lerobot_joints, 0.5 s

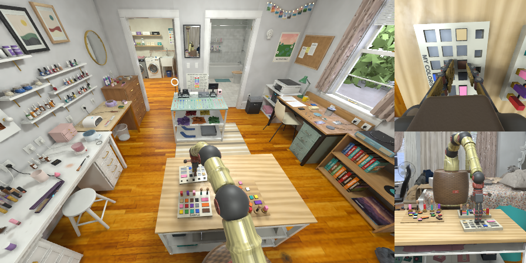R joints 0 62 21 55 0 43 98, 769 6 51, -1 0 -100, -99 12 1, 34. Torso joints 387. Base. Camera 67 170 1092, 76 -20 -62, -25 -97 0
{"j1.pos": -0.5, "j2.pos": 62.0, "j3.pos": 20.6, "j4.pos": 54.9, "j5.pos": -0.3, "j6.pos": 42.5, "j7.pos": 97.5, "grip.pos": 26, "t1.pos": 387.2, "forward.pos": 0.0, "left.pos": 0.0, "turn_left.pos": 0.0}

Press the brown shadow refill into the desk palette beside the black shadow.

{"j1.pos": -0.3, "j2.pos": 68.1, "j3.pos": 18.2, "j4.pos": 49.1, "j5.pos": -0.4, "j6.pos": 45.0, "j7.pos": 97.4, "grip.pos": 26, "t1.pos": 386.9, "forward.pos": -0.1, "left.pos": -0.1, "turn_left.pos": 0.0}
